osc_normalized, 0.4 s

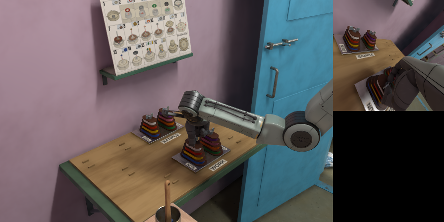R 555 314 103, 0 0 -100, 69 -72 0, 7, tips 21 36 129, 24 72 131, 8 53 87, -13 49 78. Base. Camera -330 842 777, 81 -37 -46, -43 -90 -2

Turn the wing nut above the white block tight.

[0.006, -0.008, 0.068, -0.014, 0.000, 0.361, 0.77, -0.004, -0.021, -0.001, -0.007, 0.056, 0.001, -0.006, -0.001, 0.016, 0.000, 0.005, 0.008, 0.000, 0.000, 0.000]
